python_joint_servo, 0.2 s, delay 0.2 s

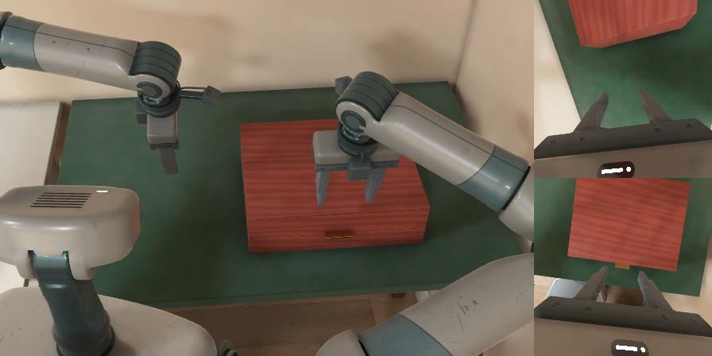R joints 115 55 -84 124 105 -94 52, 507 -247 170, 25 9 -96, 32 -95 0, 72. L joints 124 25 -103 114 100 -85 14, 564 90 152, 33 11 -94, -89 -30 -35, 72. Torso joints 456. Base. Camera -362 -330 1044, 70 18 -70, 24 -97 0
right.servo_j([2.011, 0.955, -1.470, 2.162, 1.831, -1.635, 0.914])
right.gripper.move(0.072)
left.servo_j([2.172, 0.434, -1.790, 1.982, 1.742, -1.492, 0.240])
left.gripper.move(0.072)
torso.move(0.456)
base.move(0.000, 0.000, 0.000)

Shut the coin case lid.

finish()
